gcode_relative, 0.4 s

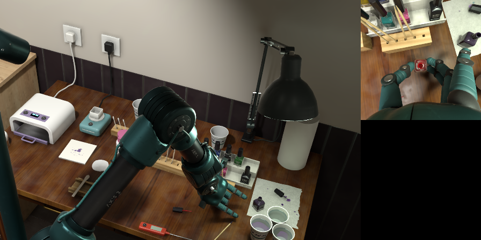R 593 189 48, 47 33 -82, 57 -82 -1, 26, tips 0 -24 144, 35 87 141, 12 21 146, -12 21 146, -35 87 141. Camera -64 -776 1299, 35 69 -63, 91 -41 6

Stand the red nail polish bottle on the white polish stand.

G91 G1 X10.4 Y5.7 Z76.8 A-0.1 B0.0 C-11.2 S11.5
